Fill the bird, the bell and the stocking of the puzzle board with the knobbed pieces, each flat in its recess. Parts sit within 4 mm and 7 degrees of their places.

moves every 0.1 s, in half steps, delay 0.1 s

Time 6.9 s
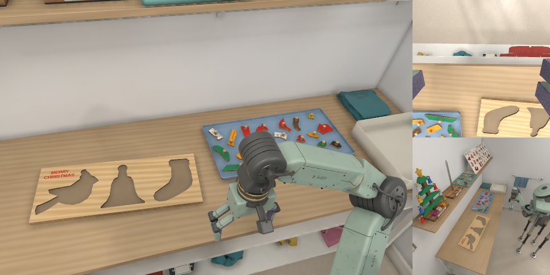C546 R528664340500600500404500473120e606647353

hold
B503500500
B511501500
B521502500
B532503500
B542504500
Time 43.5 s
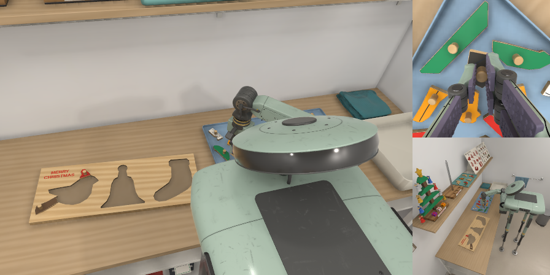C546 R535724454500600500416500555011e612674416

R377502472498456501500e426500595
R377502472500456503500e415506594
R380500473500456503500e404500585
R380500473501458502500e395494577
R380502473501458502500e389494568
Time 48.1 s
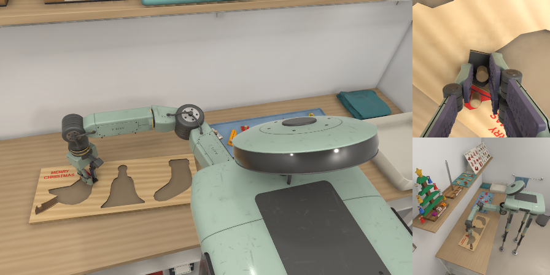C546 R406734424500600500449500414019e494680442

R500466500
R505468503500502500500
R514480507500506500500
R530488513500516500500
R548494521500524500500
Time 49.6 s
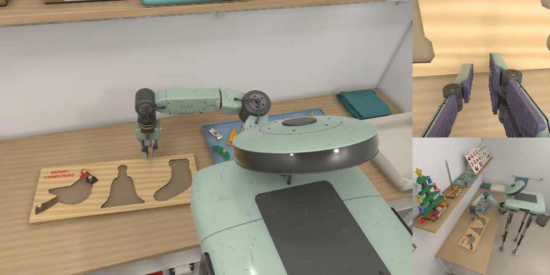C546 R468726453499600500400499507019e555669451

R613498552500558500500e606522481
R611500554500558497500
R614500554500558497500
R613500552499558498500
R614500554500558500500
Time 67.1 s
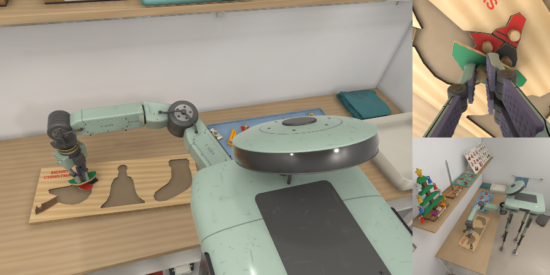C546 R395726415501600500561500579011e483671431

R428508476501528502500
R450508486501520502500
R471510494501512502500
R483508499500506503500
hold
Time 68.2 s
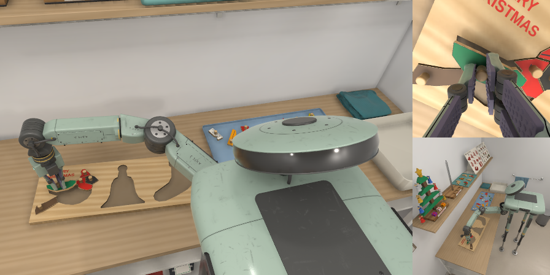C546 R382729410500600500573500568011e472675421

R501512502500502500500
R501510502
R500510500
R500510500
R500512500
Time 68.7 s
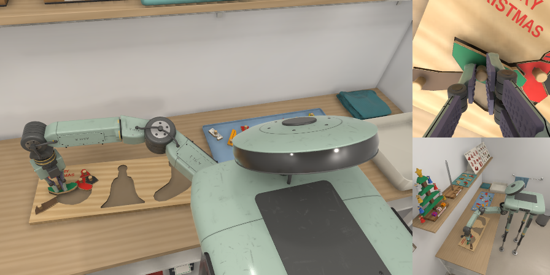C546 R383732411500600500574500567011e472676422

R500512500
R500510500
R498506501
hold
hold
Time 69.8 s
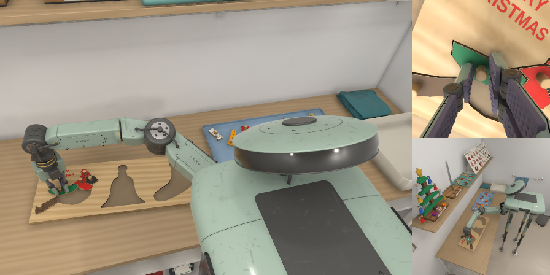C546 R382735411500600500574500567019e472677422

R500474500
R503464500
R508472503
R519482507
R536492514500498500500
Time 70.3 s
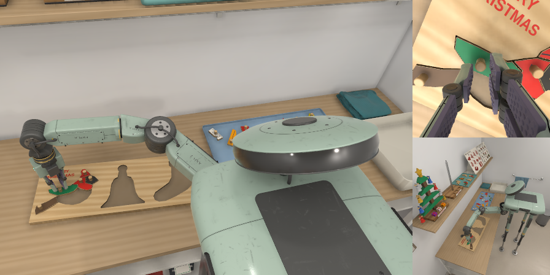C546 R384729411500600500574500567019e474674423

R560496519
R583498528500496500500
R601496536
R616496541499496498500e604500576
R622496542499494498500e610510571
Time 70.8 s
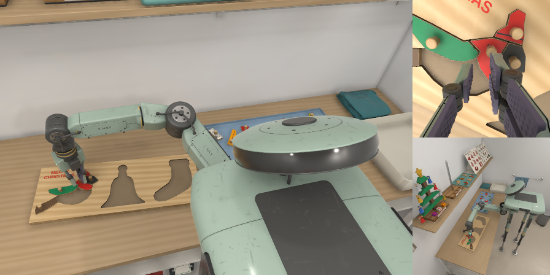C546 R404727418499600501572500569019e496670440

R625496545499494498500e617504560
R622496542
R623498543500496497500
R622498542500494497500
R623496543499494498500
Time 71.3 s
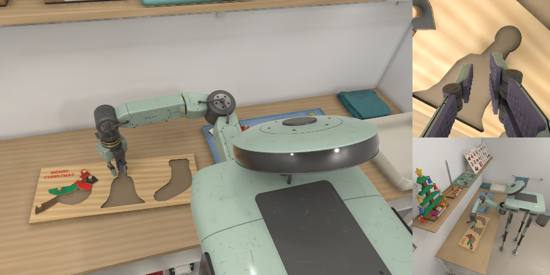C546 R440727430499600501568500573019e529669452

R623496543497494497500
R623498543
R623500543500496497500e625518491
R621498543499494498500
R621498543499494498500
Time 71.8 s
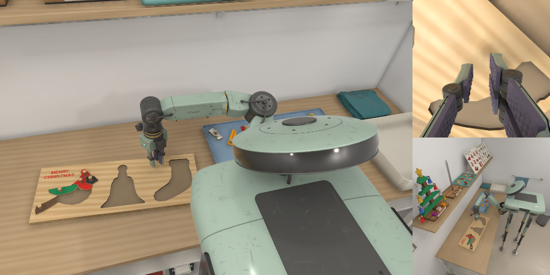C546 R474726442499600500565500576019e564672450

R623498543499496498500e620512458
R623500543500496497500e618506446
R621500543500494497500
R621500543499494498500
R622500542500494500500
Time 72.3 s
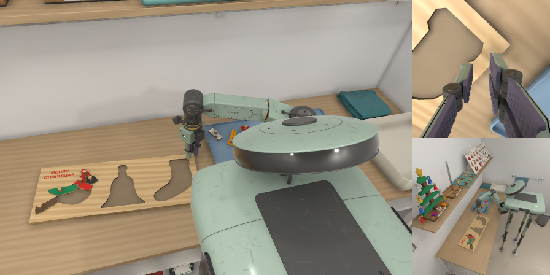C546 R503726452500600500562500579019e595677436

R623500543
R623500543500496497500e574514427
R621500543500494497500e560486420
R623502543500494497500e553482418
R623502543500496500500e544498429
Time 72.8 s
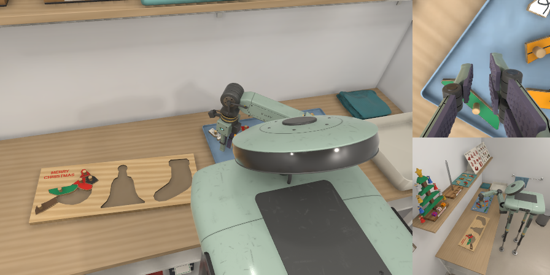C546 R540726464500600500557500582019e615679415

R621502543500496500500
R621502543502496499500e526492445
R619502542500494497500e519484452
R619502542
R619504542502496499500
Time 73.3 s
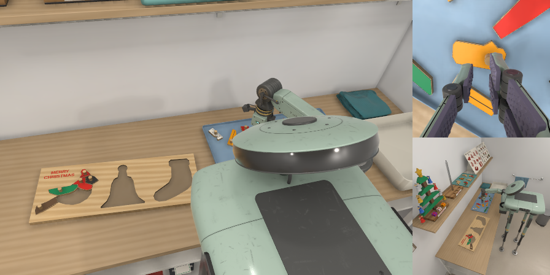C546 R573726476500600499554501584019e622679401

R621504543502494499500
R622502545502494499500
R621504543502496499500
R618504543502496499500
R615504543500494497500
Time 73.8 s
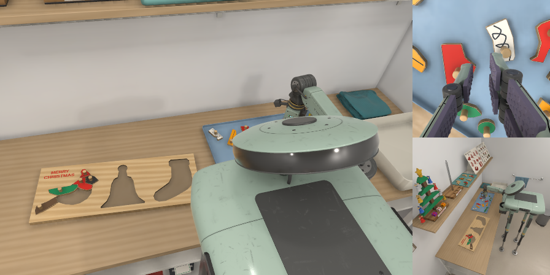C546 R603727486499600500550501586019e623683400

R608506541
R600508537502496499500
R576510529502496499500
R554510522
R532510515
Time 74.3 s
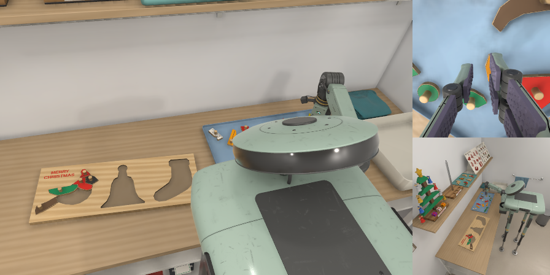C546 R629729495499600500547501588019e621684407

R515510511
R504506505
hold
hold
hold
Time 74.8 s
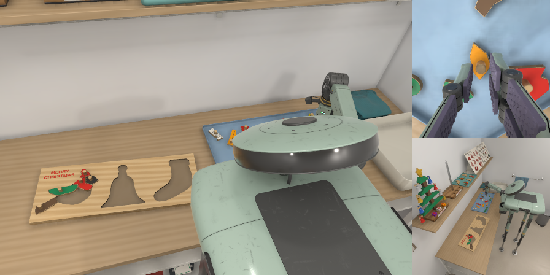C546 R632731496500600500547500588019e620685408

R500516500
R500532500
R500532500
R500520500
R500508500
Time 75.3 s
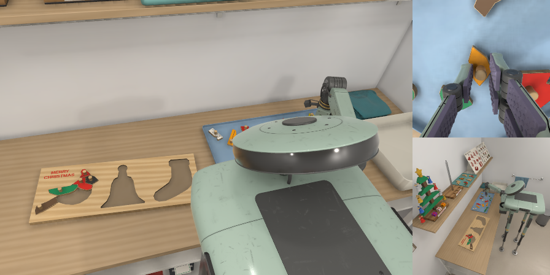C546 R632736496500600500547500588019e621688407

hold
hold
R500502500500500500490
hold
hold
R500502500500500500493
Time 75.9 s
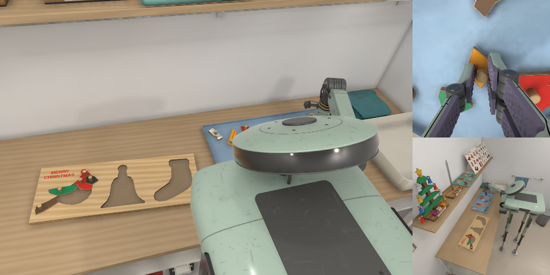C546 R633736496500600500547500588012e621688407

hold
hold
R498490501
R498474501
R497460500500498500500
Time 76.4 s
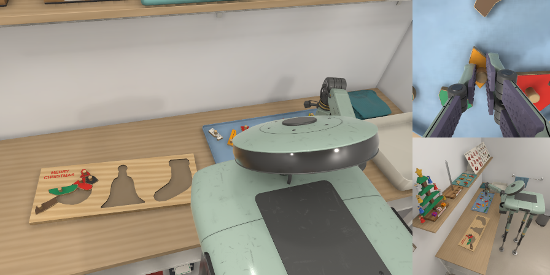C546 R632733496500600500547500588011e621687408

R493460495
R481468490500496500500
R464476486500494500500
R440486478500490500500
R418494468498484501500
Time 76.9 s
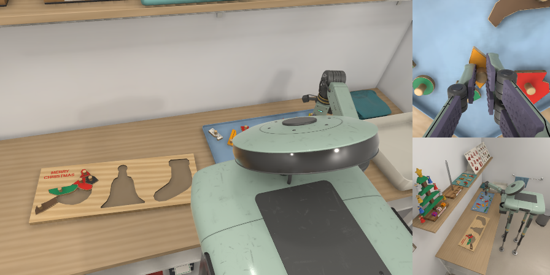C546 R624726493500600500542499591011e621683404

R399496461498480501500
R389496456498480501500e507484472
R382496454498478501500e502468475
R381496453498478501500
R382498454500478503500
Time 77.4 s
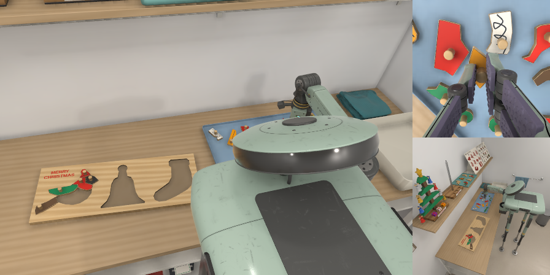C546 R595725481501600500524499597011e623678397

R382498454500478503500
R382496454498478501500
R381496456497478503500
R384498456498478501500
R381498456498478501500
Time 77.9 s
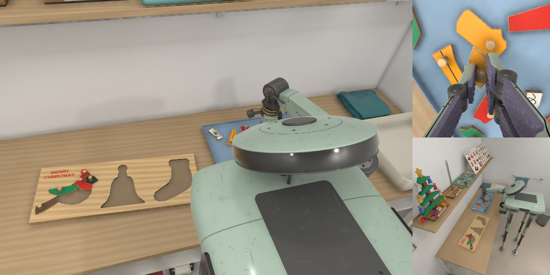C546 R560724468501600500501500600011e621675401

R381498453498478501500
R382498454500478503500e471496555
R384498456500478503500e463500564
R381500456498478501500
R378500455498478501500
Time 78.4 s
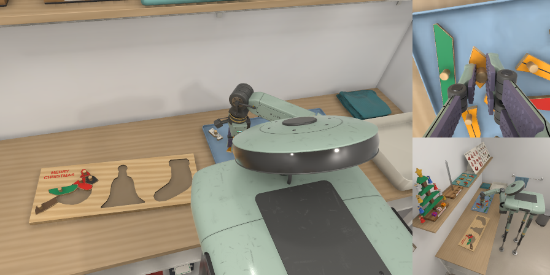C546 R532724457501600500483500599011e611672416

R380500454500478503500
R382500454500478503500
R382500454498478501500e413490577
R381500456498478501500e403496578
R381502456500478503500e395510577
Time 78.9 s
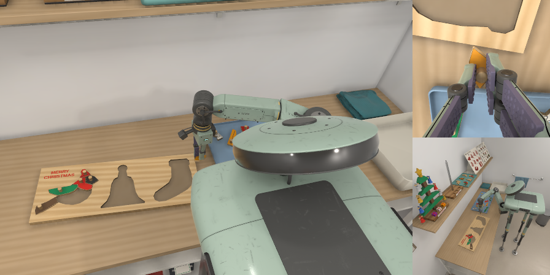C546 R496724443501600500461500592011e589667437

R382502454501478502500e386522574
R380502454501478502500e376512562
R384502456498478501500
R384500456498480501500
R384502456500480503500
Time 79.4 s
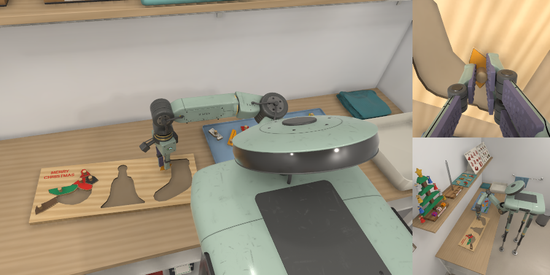C546 R468725432501600499445501583011e555668451

R380504454501478502500
R382504454501478502500
R384502456500478503500
R385502457500478503500
R382504457500478503500
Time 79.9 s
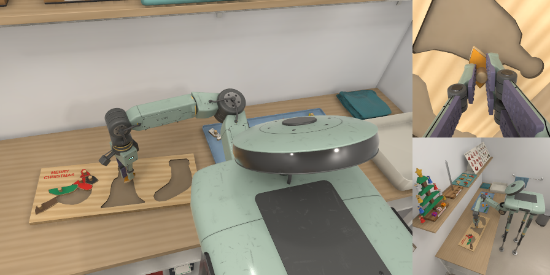C546 R436726420501600500429501570011e520669450

R384504456501478502500
R392504459501480502500
R407506467500484503500
R424508474500486503500
R444508482500490503500
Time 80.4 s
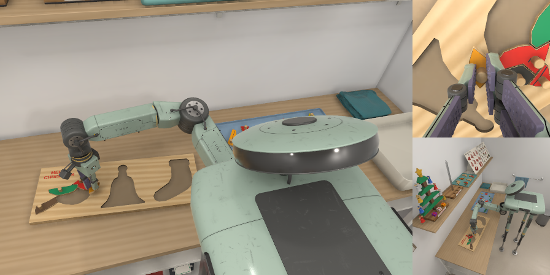C546 R409727409501600500418501557011e493672439

R469508492500494503500
R485506498
hold
hold
hold
hold
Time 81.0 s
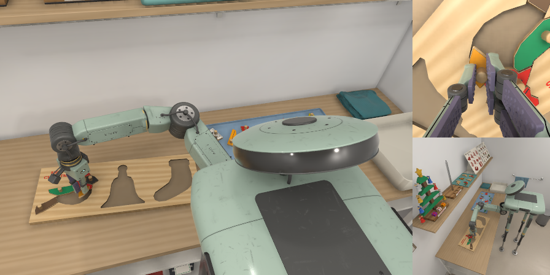C546 R404728408500600500416500555011e490673437

hold
R500506500500498500500
R500510500
R500512500502498499500
R500510500500498500500
R500512500500498500500
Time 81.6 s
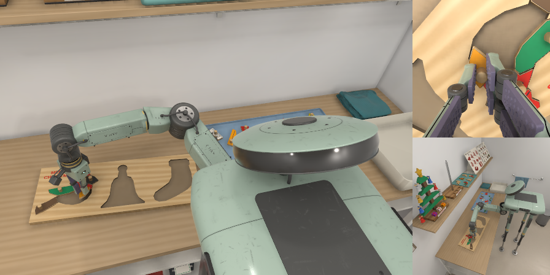C546 R404731407500600500415500553011e489674438

R500512503
R500512500
R500512500
R500510500
R501510502500496500500
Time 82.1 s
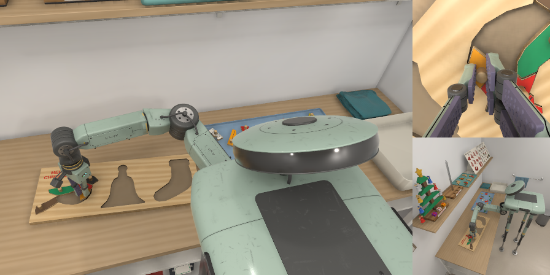C546 R404734408500600500415500553011e489676438

R504508502500490500500
R504506502500490500500
R503502500
hold
hold
R500498500500500500510
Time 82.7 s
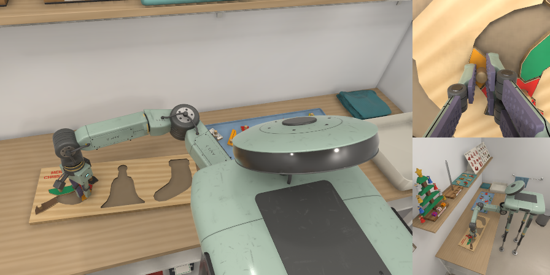C546 R405735408500600500412500548011e490677439

R500498500500500500508
hold
hold
hold
R500484500
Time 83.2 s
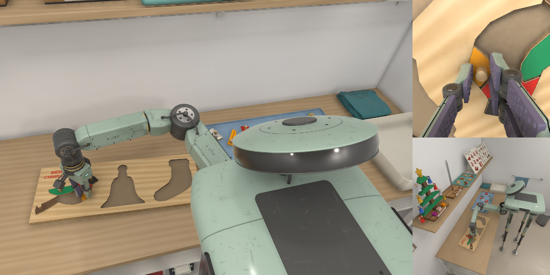C546 R405735408500600500412500548019e490677439

R500468500
R504466502500502500500
R511476506500504500500
R526488514500514500500
R544494523500524500500
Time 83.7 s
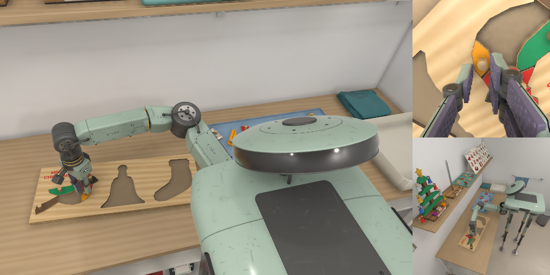C546 R408728409500600500415500552019e493673440

R566496535500536500500
R586496547500546500500
R601496555500554500500
R608496556499558498500e611506541
R613496558499560498500e615516537
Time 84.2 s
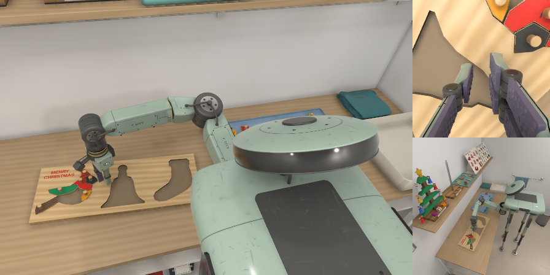C546 R432727422499600500446499584019e518670450

R610498558499560498500e619502523
R613496558499560498500e621488508
R614496560499562498500e626488498
R614498560500562497500
R615498561500562497500
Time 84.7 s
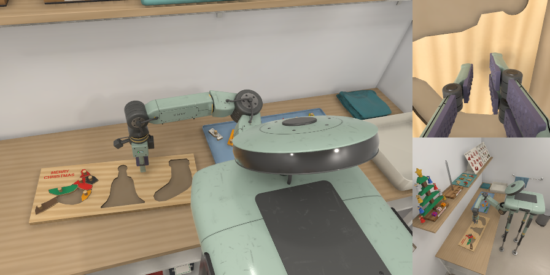C546 R459726436499600500493500600019e552669452

R615498561499562498500
R611498559499560498500e613498465
R610498558499558498500e604528470
R614498560500560497500e603534465
R612500561502560499500
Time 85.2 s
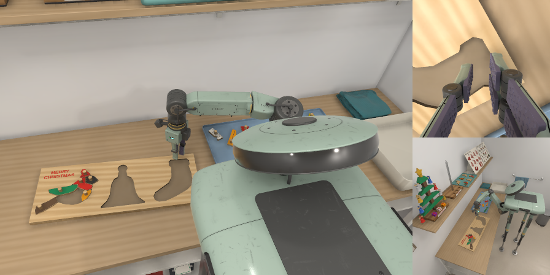C546 R490726452499600500549501587019e583672443

R610500558502560499500
R611500559499560498500
R612500561499560498500
R611502559500560497500
R614502560502562499500
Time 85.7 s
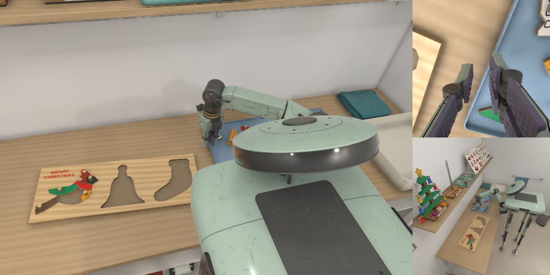C546 R520726468499600500588501547019e603672427

R613502558502560499500
R611502559502560499500
R611502559500560500500
R612504561500560500500
R610504558500560497500
